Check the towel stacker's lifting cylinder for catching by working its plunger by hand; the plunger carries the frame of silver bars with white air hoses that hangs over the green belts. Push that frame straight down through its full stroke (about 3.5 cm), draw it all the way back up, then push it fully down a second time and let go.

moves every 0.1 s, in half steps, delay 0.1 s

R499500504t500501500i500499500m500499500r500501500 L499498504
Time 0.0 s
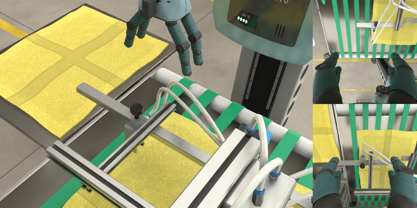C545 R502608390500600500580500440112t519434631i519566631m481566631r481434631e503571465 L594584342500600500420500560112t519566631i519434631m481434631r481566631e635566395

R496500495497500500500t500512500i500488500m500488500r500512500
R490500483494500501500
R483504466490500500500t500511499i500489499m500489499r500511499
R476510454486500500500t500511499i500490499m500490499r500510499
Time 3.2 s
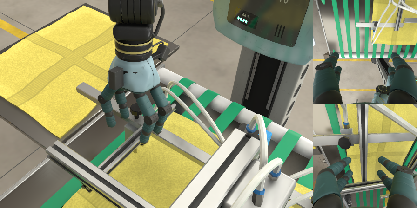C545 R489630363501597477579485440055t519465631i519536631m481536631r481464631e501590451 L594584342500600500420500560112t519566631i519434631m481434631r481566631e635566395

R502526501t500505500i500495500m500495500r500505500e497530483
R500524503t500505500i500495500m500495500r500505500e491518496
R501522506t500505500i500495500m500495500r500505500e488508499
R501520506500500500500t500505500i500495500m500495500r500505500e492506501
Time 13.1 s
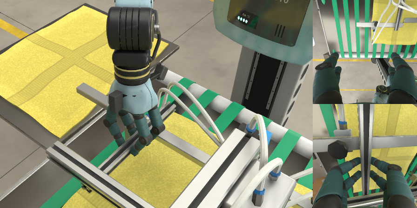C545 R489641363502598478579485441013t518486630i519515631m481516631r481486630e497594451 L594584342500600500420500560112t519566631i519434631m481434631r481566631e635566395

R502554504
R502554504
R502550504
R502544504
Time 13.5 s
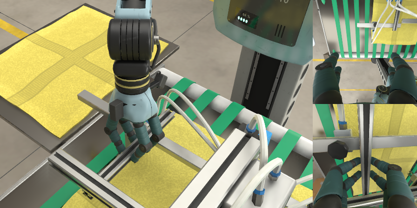C545 R489647363502598478579485440013t518486630i519515631m481516631r481486630e495595451 L594584342500600500420500560112t519566631i519434631m481434631r481566631e635566395

L499498502
hold
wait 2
R502516504t500515493i500476488m500476488r500523488
R502508504t500499500i500499500m500499500r500499500
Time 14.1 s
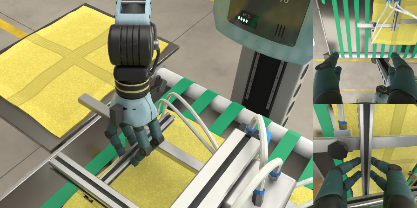C545 R489648363502598478579485441013t518486630i519515631m481516631r481487630e494595451 L594584342500600500420500560112t519566631i519434631m481434631r481566631e635566395

R503504502t500498500i500502500m500502500r500498500
R503496502t500496500i500504500m500504500r500496500
R503478507t500490501i500511500m500510500r500490501
R505460511t501474500i500523500m500522500r500475500
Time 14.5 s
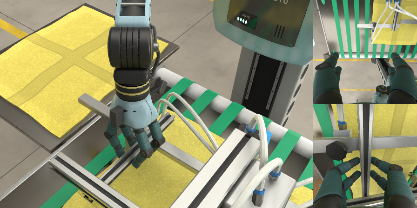C545 R490648363503598479579485441024t518480630i519520631m481521631r481481630e495595451 L593584342500600500420500560112t519566631i519434631m481434631r481566631e635566395

R514438522t501466500i500531500m500531500r500466500
R521418532t500463500i500537500m500537500r500462500
R531400546t500475500i500530499m500530499r500471499
R536392553t500486500m500518499r500483499e504432542
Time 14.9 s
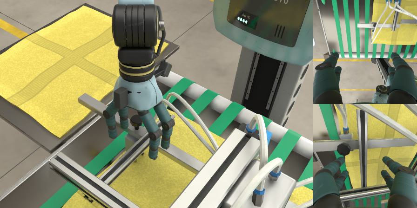C545 R493636367502598479579485441103t518439631i519558632m481558632r481442632e495588455 L594584342500600500420500560112t519566631i519434631m481434631r481566631e635566395

R538392557i500508499m500508499r500492499
R536400553r500497500
R532418545i500501500
R525436535
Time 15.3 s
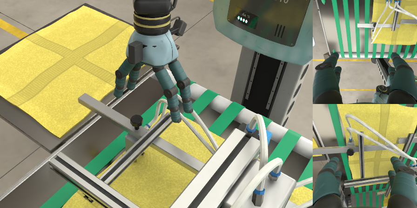C545 R499619375502598478579485441112t519434631i519566631m481566631r481434631e495578462 L594584342500600500420500560112t519566631i519434631m481434631r481566631e635566395

R515460523
hold
hold
hold
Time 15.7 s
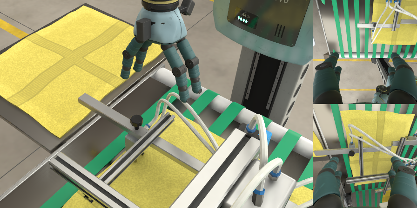C545 R500614377502598479579485440112t519434631i519566631m481566631r481434631e496576464 L594584342500600500420500560112t519566631i519434631m481434631r481566631e635566395

hold
hold
hold
hold
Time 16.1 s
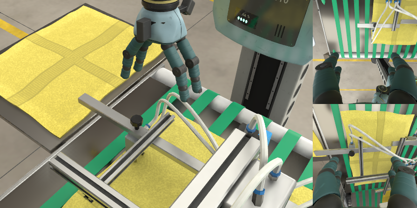C545 R501614377503598479579485441112t519434631i519566631m481566631r481434631e496576464 L594584342500600500420500560112t519566631i519434631m481434631r481566631e635566395

hold
hold
hold
hold
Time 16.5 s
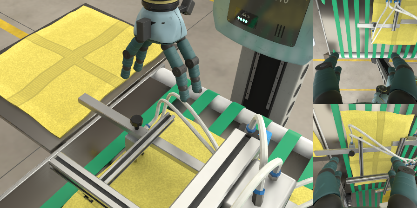C545 R501615377503598479579485441112t519434631i519566631m481566631r481434631e496576464 L594584342500600500420500560112t519566631i519434631m481434631r481566631e635566395

done
